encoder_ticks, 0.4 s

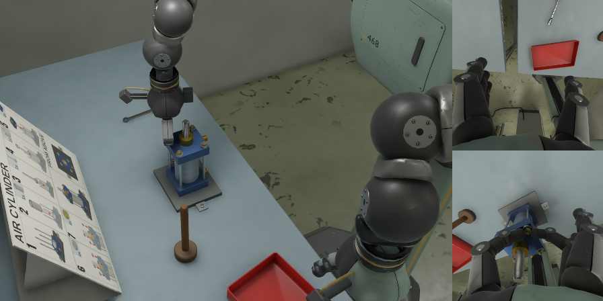R joints 115 31 -126 100 -64 18 -92, 549 -194 154, 0 1 -100, -37 -93 0, 8, tips 0 -14 129, 23 80 144, 0 12 131, -23 86 142. L joints -33 139 32 91 -77 39 -147, 536 401 340, 0 0 -100, 0 -100 0, 126, tips 0 76 145, 23 -74 147, 0 -74 147, -23 -74 147. Torso joints 816. Base. Camera 866 606 996, -35 -60 -72, -88 47 4
3360,2396,616,3180,1317,2252,1000,8,0,-14,129,23,80,144,0,12,131,-23,86,142,1672,3625,2415,3078,1170,2489,370,126,0,76,145,23,-74,147,0,-74,147,-23,-74,147,816,0,0,2048

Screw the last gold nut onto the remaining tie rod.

3355,2399,624,3178,1308,2250,842,8,0,-13,129,23,95,135,0,12,131,-23,97,135,1672,3625,2416,3078,1170,2489,370,126,0,76,145,23,-74,147,0,-74,147,-23,-74,147,816,0,0,2048
